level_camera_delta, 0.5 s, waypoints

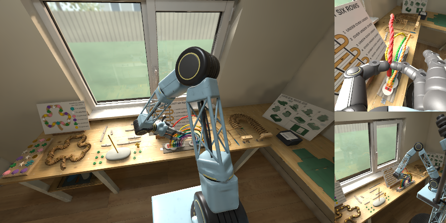R 44 651 575, 74 52 43, 50 0 -87, 0, tips 0 -13 157, 30 95 176, 0 10 161, -30 94 176. Base. Camera 906, 0 65 76, 100 0 0

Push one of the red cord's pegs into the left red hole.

R472612483522504461500t500515490i500500500m500474481r500501500 B500500500
